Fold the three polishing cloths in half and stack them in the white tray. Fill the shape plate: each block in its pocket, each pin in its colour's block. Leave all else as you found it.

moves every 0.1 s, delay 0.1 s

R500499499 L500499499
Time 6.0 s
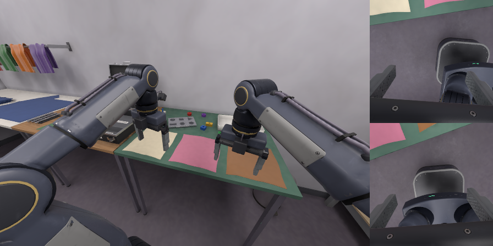C530 R538579320500600500587500450110e559541248 L468573340500600500587500450110e434542276 E530530

hold
R500500499
Re501496498 L500500498e499496498
Le499493497
Re502491497 Le499492497
R501500498e502491497 Le499492497
Re502489497 Le499490497
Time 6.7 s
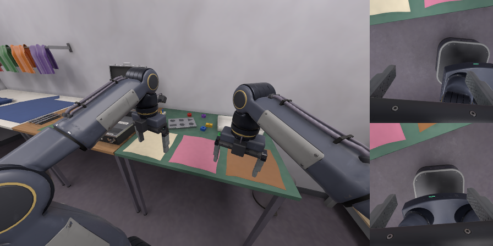C530 R538581320500600500587500450110e560540248 L468575340500600500587500450110e434542275 E530530

Re502487498 Le498488496
R500500499e502485498 Le498486496
Re502483498 L501500499e499484496
Re502483498 Le499483496
Re502482498 Le499483496
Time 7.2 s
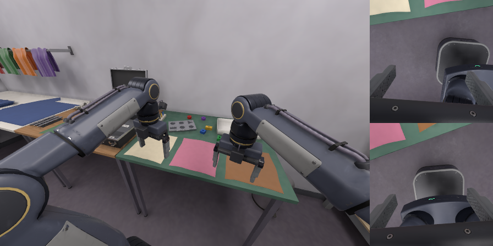C530 R538589320500600500587500450110e561540246 L468582340500600500587500450110e433542273 E530530

Re502481498 Le499482496
Re502479499 Le499480496
Re502479499 Le499479497
Re501480500 Le499480497
Re501480500 Le500480498
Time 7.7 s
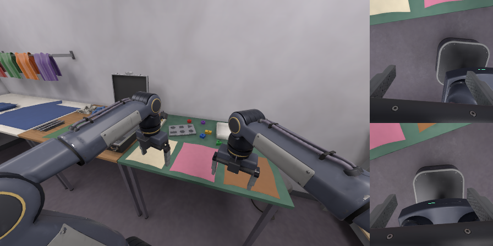C530 R538599320500600500587500450110e562540246 L468593340500600500587500450110e433542271 E530530

Re501480501 Le500480498
Re501480502 Le500479499
Re501480502 Le500479500
Re500480502 Le500479500
Re500480503 Le501479501
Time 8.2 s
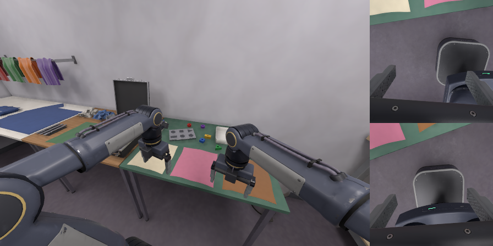C530 R538610320500600500587500450110e562540247 L468604340500600500587500450110e433542271 E530530

Re500481504 Le501479501
Re500481504 Le501479502
Re499481504 Le502479502
Re499481505 Le502479503
Re499481505 Le502479504
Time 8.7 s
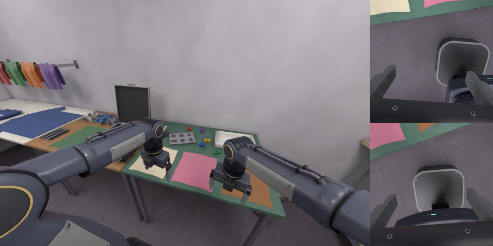C530 R538621320500600499587500450110e562541249 L468615340500600500587500450110e434542272 E530530

Re499481506 Le502479504
Re499482506 Le502479505
Re499482507 Le502479505
Re499482507 Le503478506
Re499485506 L500498498e503481505
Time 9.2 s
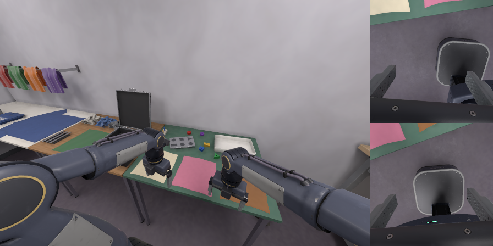C530 R538632320500600499587500450110e561542252 L468626340500600500587500450110e435541275 E530530

Re499488505 Le502486504
Re499491503 Le501489504
R500498499e499492503 Le501490504
Re500493502
hold
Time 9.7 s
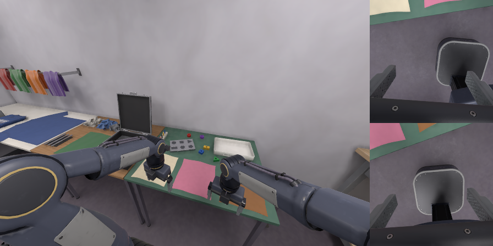C530 R538640320500600500587500450110e561544255 L468634340500600500587500450110e436541277 E530530

Re500497501 L500498499e501496501
R500498498 Le501497501
hold
hold
hold
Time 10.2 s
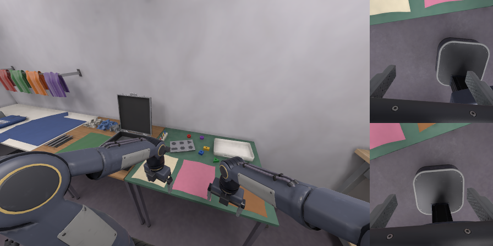C530 R538642320500600500587500450110e560544256 L468635340500600500587500450110e437541278 E530530

E495508
E480532
E460561
E446583
E445585
E459564
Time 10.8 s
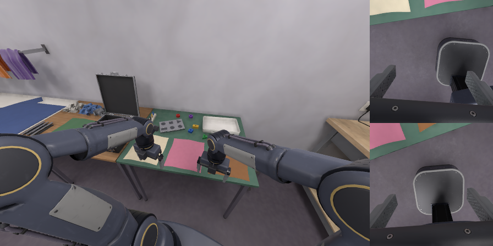C542 R525637327500600500592500462110e556540266 L454631338500600500592500462110e430537272 E522542

hold
hold
hold
hold
hold
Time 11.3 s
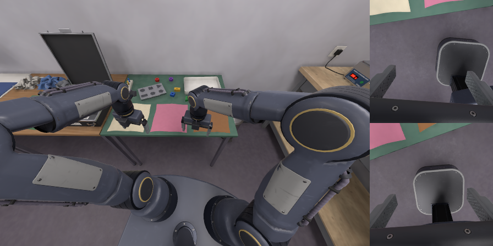C554 R511633333500600500597500475110e550535277 L439627333500600500597500475110e425532265 E514554

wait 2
R501497499e500497500 L501497499e500497500
R501490499e500490500 L501490499e500490500
R501481499e500482499 L501481498e500483499
R501475499e501478499 L501475498e499479498
R500475498e501478499 L501475499e499479499
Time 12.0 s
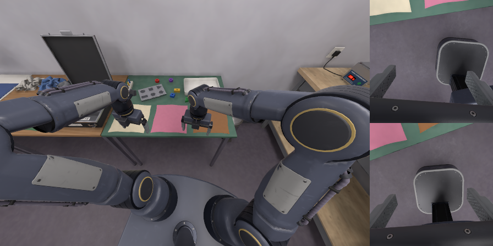C554 R511632333500600500597500475110e550536277 L439626333500600500597500475110e425534264 E514554

R500478499e500479500 L500478499e500479500
R501484499e499481502 L500484499e501479503
Le500488502
L501498499
hold
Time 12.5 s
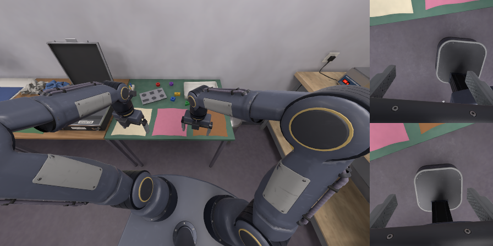C554 R511633333500600500597500476110e550535278 L439627333500600500597500475110e425532265 E514554

hold
hold
B501500501
B508504509
B521511523
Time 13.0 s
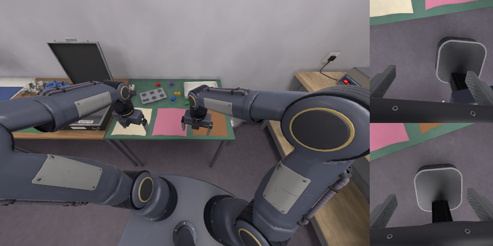C554 R511633333500600500597500475110e551535277 L439627333500600500597500475110e425533265 E514554

L499500501 B534518538
B543523547
B548526553
B546525551
B539521544
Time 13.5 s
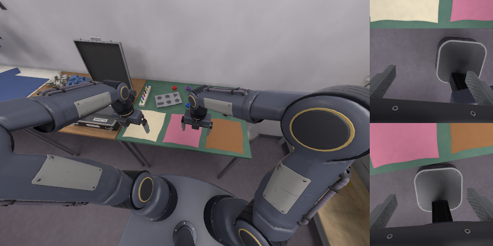C554 R511633333500600500597500475110e550535277 L439626333500600500597500475110e425533265 E514554

R500498496 B528514531
B514507516
hold
hold
hold
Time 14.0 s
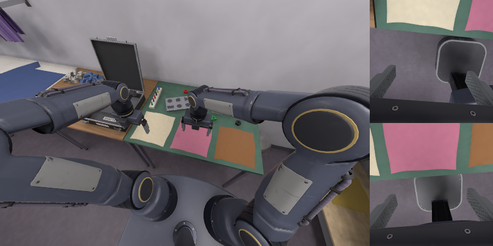C554 R511632332500600500597500475110e551535277 L439626333500600500597500475110e425533264 E514554

hold
hold
hold
hold
B502500500
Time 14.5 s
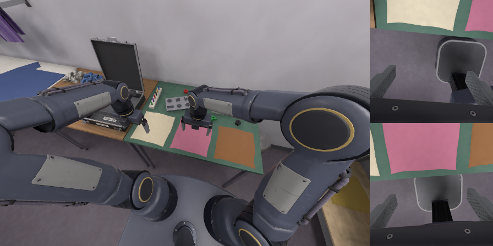C554 R511633333500600500597500475110e550535277 L439626333500600500597500475110e425533265 E514554

B511500500
R501500500 B524500501
B538501501
B549501501
B557501502
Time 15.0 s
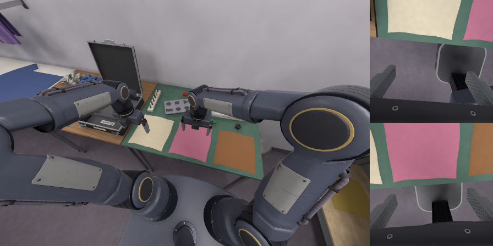C554 R511632333500600500597500475110e550535276 L439626334500600500597500475110e425533263 E514554

B559501502
B560501502
B558500502
B550500502
B539500501
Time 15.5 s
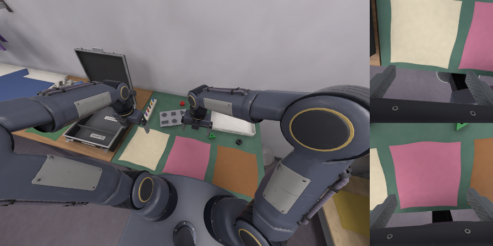C554 R511633333500600499597500475110e550535274 L439627333500600500597500475110e424533261 E514554

L500499497 B525501500
B512501500
hold
hold
hold
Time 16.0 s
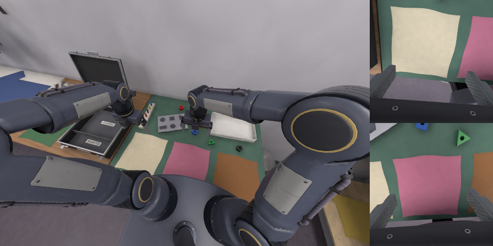C554 R511633332500600500597500476110e551535277 L439626333500600500597500475110e425533264 E514554

hold
hold
hold
hold
R504501497500498500460 L505501497500502500460
R508502495500496500460 L509503496500504500460
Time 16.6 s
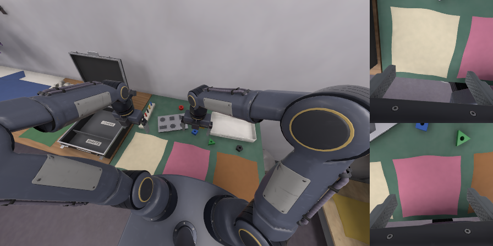C554 R511633333500600500597500475110e550535277 L439627333500600500597500475110e425533265 E514554

R512504493500494500460 L514505495500506500460
R514505491500493500460 L517506494500507500500
R517506489500491500460 L521507492500509500460
R521508488500489500471 L525509491500511500463
R525510486500487500500 L529511490500513500500
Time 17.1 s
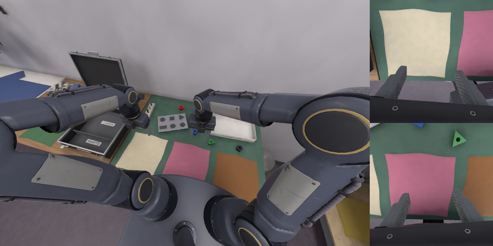C554 R517635330500600499599500487060e555534275 L446630331500600500593500464069e425533266 E514554

R527511484500486500500 L533513489500515500500
R529511483500485500500 L535513488501516500500
R530511483500484500500 L536514487501516499500
R531512482500484500500 L536514487500516499500
R530512482500484500500 L536514488500517500500
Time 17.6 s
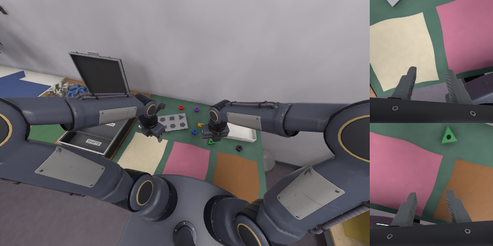C554 R530641323500600500599500511045e564533270 L462636326499600500582501442046e426533274 E514554

R530512483500484500500 L536514489500517500500
R530512483500484500500 L536514488500516499500
R530511483501484500500 L536514487500516499500
R529511482501484500500 L535514487500516500500
R529512482500484499500 L535514488500517500500
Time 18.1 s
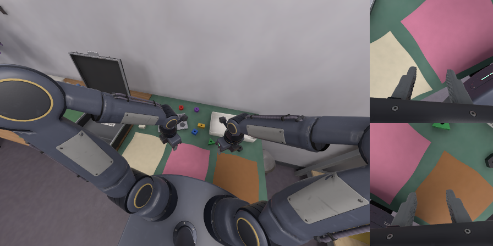C554 R548648313500600500590500543045e573533264 L483645319500600500558500418046e434533290 E514554

R530512483500484499500 L536514489500517499500
R530512483500484500500 L536515488500516499500
R530512483500485500500 L536514488500516500500
R530512483500484499500 L536514488500517500500
R530512483500484499500 L535515488500517499500
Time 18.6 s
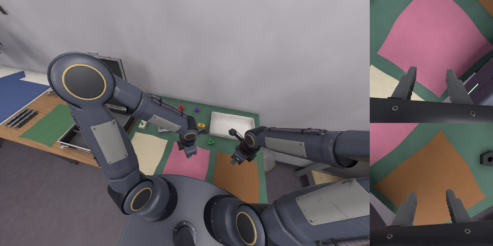C554 R564655304500600500573500568045e579534259 L502653313499600500530500405046e450537305 E514554

R529511483500484500500 L535515488500516499500
R529511483500484500500 L536514489500516499500
R529512483500484499500 L535514489500516500500
R529512483500484499500 L534514489500516500500
R529512483500484500500 L534515488500516499500
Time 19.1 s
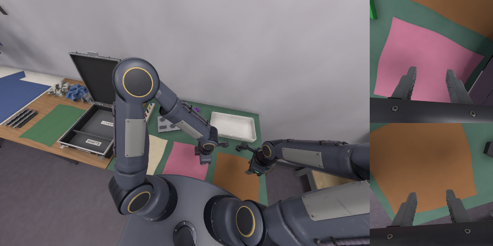C554 R578661296499600500552500585045e585536256 L520661308500600500502500400046e471544314 E514554

R527513484500485500500 L532516488500515499500
R523517486500488499500 L528520490501512499500
R518522488500491499500 L524524491501507499500
R512525491500495499500 L519526492500503500500
R507525493 L514525494
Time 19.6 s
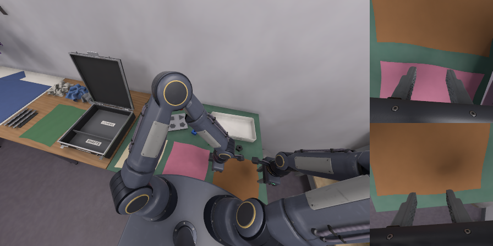C554 R594671287500600500527500596045e592540259 L538672302500600500475500403046e490554316 E514554

R504523495 L510522495
R503519496 L508518496
R502514496 L507514496
R501510497 L504510497
R500505499 L502505498
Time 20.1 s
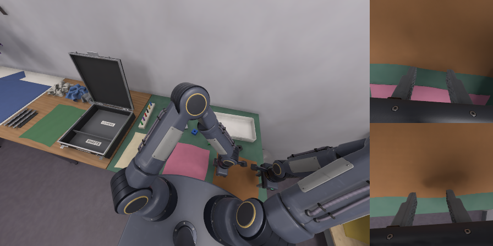C554 R597683284500600500525500597045e596547271 L545684299499600500475500403046e501562315 E514554

R500501499500500500500 L500501499
hold
hold
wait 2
R498499500 L498499499
hold
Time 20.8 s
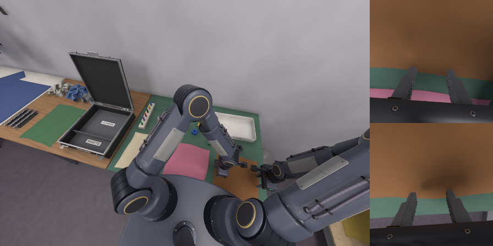C554 R597685284500600500525500597045e597548273 L545685299499600500475500403046e502563315 E514554

R498499499
hold
hold
hold
R500504499 L499504500
R501509499 L499508500500500499500
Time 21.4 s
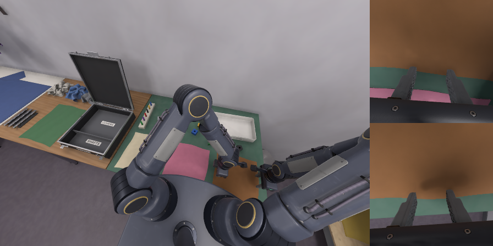C554 R597685284500600500526500597045e597548273 L545685299500600500475500403046e502563315 E514554

R501511500 L500510500
R501509500 L500510500
R500505499
R500501499501500500500 L499501499
hold
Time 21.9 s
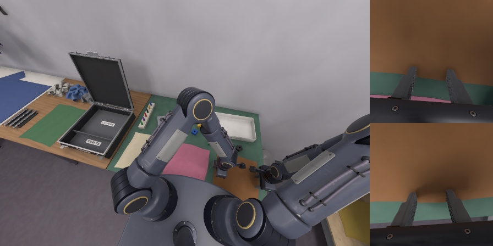C554 R598690284500600500525500597045e597553279 L545689299500600500475500403046e504566315 E514554

hold
hold
R499500500 L499501499
R499501500 L499502499
R499502499 L499502500
L499502500
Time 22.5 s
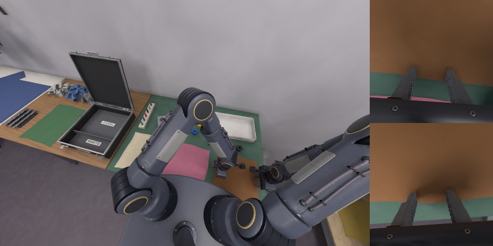C554 R598690284500600500525500597045e598553280 L545690299500600500475500403046e505566315 E514554

R498501499 L499502499
R498502499 L499502499
R499502499 L499502500
R500501500 L499502500
R499501500 L499502499
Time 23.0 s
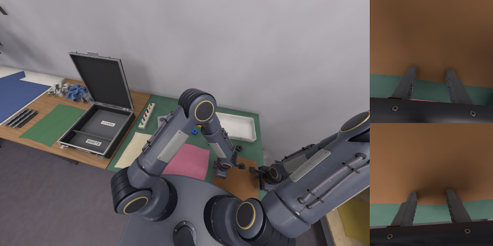C554 R598691284500600500525500597045e598554282 L545691299500600500475500403046e506567315 E514554

R499501499 L499502499
R499501499 L499502500
R499501499 L499502500
R499501500
hold
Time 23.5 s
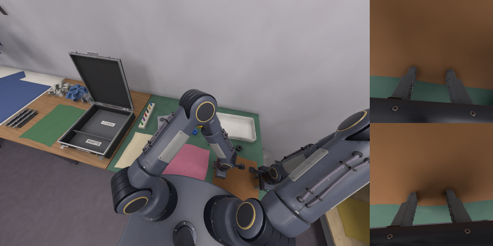C554 R598692284500600501525500597045e598555283 L545692299500600500475500403046e506568315 E514554

hold
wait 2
R499500499
R499501499
R499502499
hold
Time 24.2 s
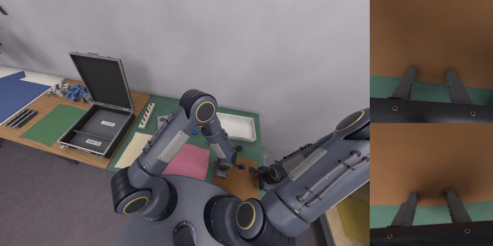C554 R598693284500600500525500597045e598555284 L546692299500600500475500403046e507568315 E514554

hold
hold
R499501499
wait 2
R499501499500500500490 L499501500500501500490
R499501499500500500490 L499502500500501500490
R499501499500500500490 L499502500500500500490
hold
L499501499500500500490
R499501500501500500490 L498502499500500500490
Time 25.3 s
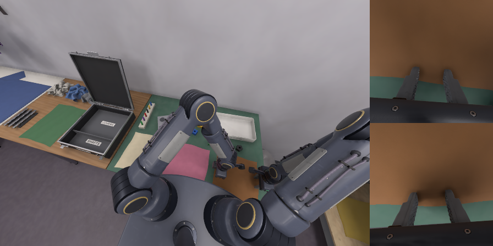C554 R598693284500600500525500597037e598556284 L546692299500600500474500403038e507568315 E514554

R499501500501500500490 L498502499500500500490
R499501500500500500490 L498502499500500500490
L499502500500500500490
R499501500500500500490 L499502500500500500490
R499501500501500500490 L499502500500500499495
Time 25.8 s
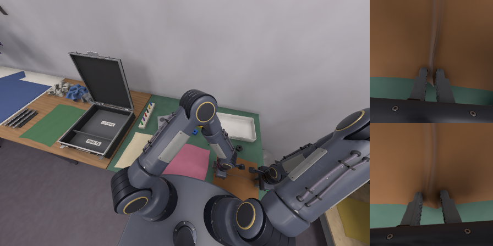C554 R598693284500600500525500597027e598555284 L546692299500600500474500403011e507568315 E514554

R499502500501500500490 L499502499500500499495
R499501500500500500491 L498502499
R499501500500500500493
R499501500500500500495
hold
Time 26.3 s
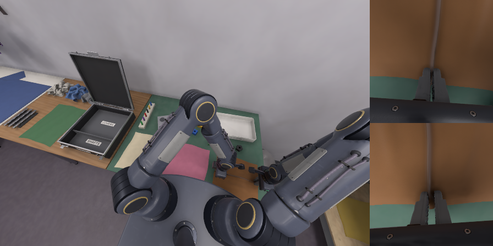C554 R598692284500600500526500597008e598555284 L546692299501600500474500403003e507568315 E514554

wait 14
R499502499
hold
hold
R499501499
hold
hold
hold
hold
hold
hold
hold
R499502499
hold
hold
R499501499
hold
hold
hold
hold
hold
R499502499
hold
hold
R499501499
hold
hold
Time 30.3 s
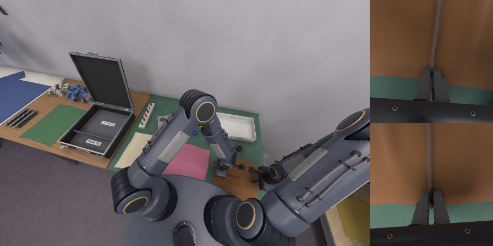C554 R598692284500600500525500597006e598555283 L546692299501600500474500403003e507568315 E514554

hold
hold
hold
R499502499
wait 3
R499501499
hold
hold
R499498499 L498499499
R500493499 L498494499
R500487500 L499487500
R499482499500500499500 L499482500
R499478499 L498478499
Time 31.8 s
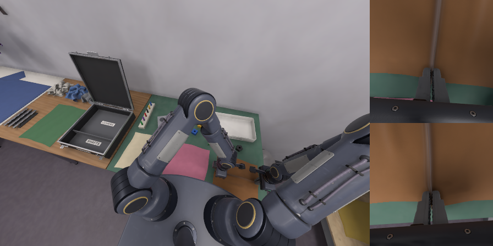C554 R598690284499600500525500597003e598553279 L545690299501600500474500403003e505566315 E514554

R499476499 L498476499500500501500
R500475499 L499475500
R499476499 L499477500
R499476499 L498477500
R499477499 L498476499
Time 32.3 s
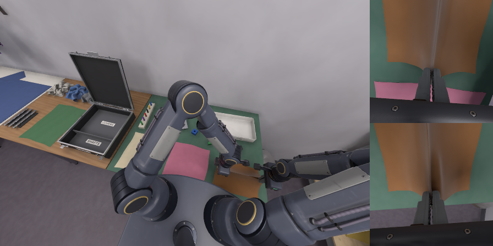C554 R598677284500600500525500597003e596543262 L545677299500600500474500403003e497559315 E514554

R499477500 L499476499
R499476500 L499477499
R500475499 L499476500
R500476499 L499476500
R499478500 L499478500
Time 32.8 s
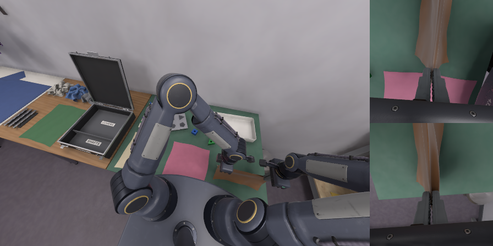C554 R598664284500600500525500597003e589537247 L545664299500600500474500403003e490552314 E514554

R499481500 L498481499
R500485499 L498485499
R499490499 L499489500
R499494499
hold
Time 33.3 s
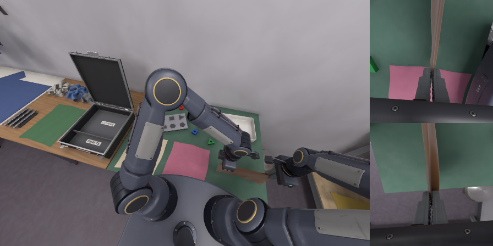C554 R598655284500600500525500597003e583534239 L545656299500600500474500403003e485548312 E514554

hold
L498499499
hold
hold
hold
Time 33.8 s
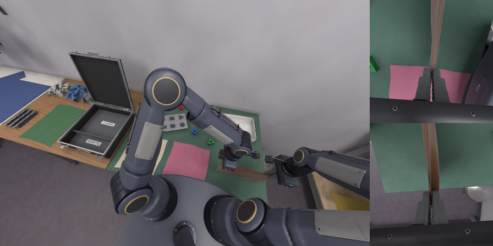C554 R598655284500600500525500597003e582534239 L545655299500600500474500403003e485548312 E514554

hold
R500499503 L499499503
R500498508 L499498508
R500497513501500499500 L499497513501500500500
R499496516 L499497516501499500500
R499496520502499499500 L499496519502499500500
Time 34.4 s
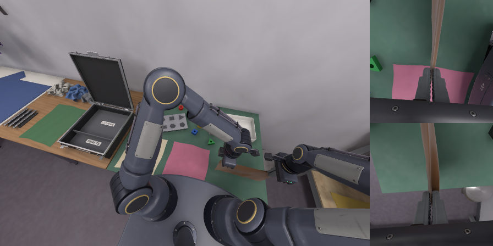C554 R598654288500600501525499597003e583534241 L546654303500600500474500403003e484548313 E514554

R500495524 L499495523
R500494528502499500500 L499494527502499499500
R501494531503499500500 L500494531503499499500
R501494534503499499500 L500493533503499499500
R501493535503499499500 L499493534503499500500
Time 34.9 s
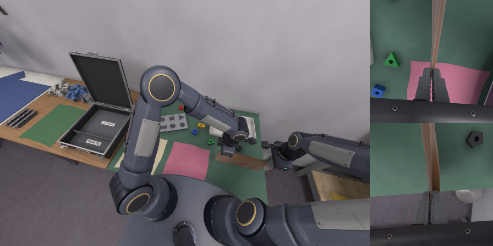C554 R599652302501600504524496597003e587536247 L546652316501600504476504403003e481549316 E514554

R500493535503499499500 L499493535503499500500e494506510
R500493535 L500493534503499499500
R500493536503499499500 L500493535503499499500
R501493536503499499500 L500494535503499499500
R502494536503499499500 L501495534504499500500
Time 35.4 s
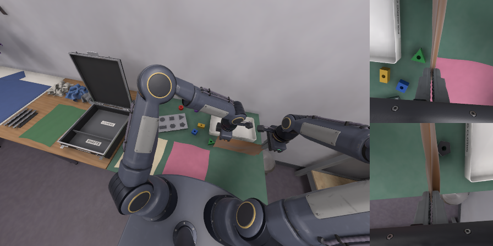C554 R599649321502600509522491597003e590539257 L547648335502600508478509403003e478552320 E514554

R503496535503500499500 L502496534504500500500
R504497535504500499500 L504498535504500499500
R505498536504500499500 L505500535504499499500
R506500535504500499500 L506500534504500499500
R507500536504500499500 L507500535504500499500
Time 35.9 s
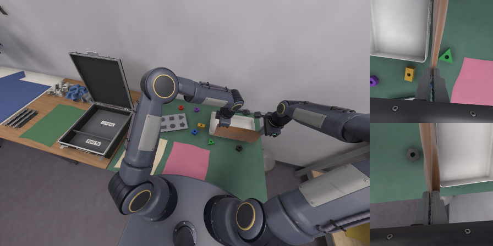C554 R602647341503599514521486597003e593544268 L549647354503599515479515403003e479556324 E514554

R507500535504500499500 L506500534504500499500
R507499535505500498500 L506500534504500499500
R506499535505500498500 L506500534504500499500
R507500535504500499500 L506500534504500499500
R507500535504500499500 L506500534504500499500
